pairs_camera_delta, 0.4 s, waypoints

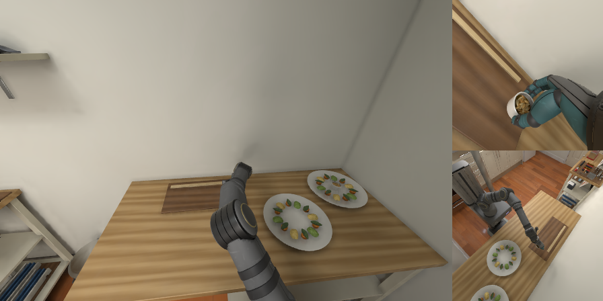R 47 190 859, 0 85 53, -9 -53 85, 44, tips 12 10 105, 20 66 105, 5 67 105. Base. Camera 688, 0 -85 -52

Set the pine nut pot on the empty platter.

position x=+158 y=+41 z=-71 rotation rx=-0.3 ry=+0.1 rz=-0.1 grip=-15 thumb thumb_x=+0 thumb_y=+5 thumb_z=+0 index index_x=-1 index_y=-3 index_z=+0 middle middle_x=+0 middle_y=-2 middle_z=-1 | base forward=+0 left=+0 turn_left=+0.0
